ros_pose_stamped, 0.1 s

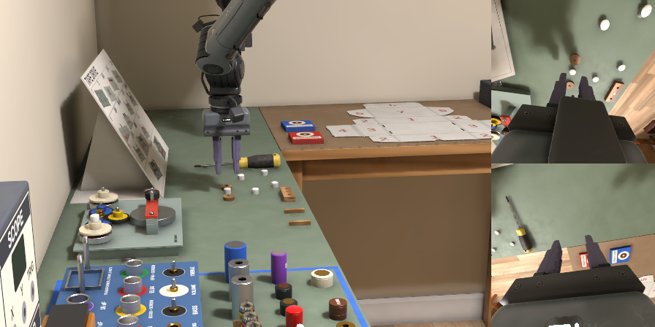R 143 -229 182, 0 0 -100, 1 -100 0, 46. L 186 163 59, 0 0 -100, -100 -1 0, 27. Base. Camera 267 1793 526, -7 -96 -27, -100 8 -2
right_pose: {position: {x: 0.1434, y: -0.2291, z: 0.1825}, orientation: {x: 1.000, y: 0.006, z: -0.002, w: 0.001}}
right_gripper: {position: 0.0458}
left_pose: {position: {x: 0.1862, y: 0.1629, z: 0.0589}, orientation: {x: 0.712, y: -0.702, z: -0.002, w: 0.001}}
left_gripper: {position: 0.0267}
base: {forward: 0.0000, left: 0.0000, turn_left: 0.000}

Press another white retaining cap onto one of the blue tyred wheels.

right_pose: {position: {x: 0.1434, y: -0.2292, z: 0.1822}, orientation: {x: 1.000, y: 0.006, z: -0.002, w: 0.001}}
left_pose: {position: {x: 0.1864, y: 0.1630, z: 0.0570}, orientation: {x: 0.712, y: -0.702, z: -0.001, w: 0.001}}
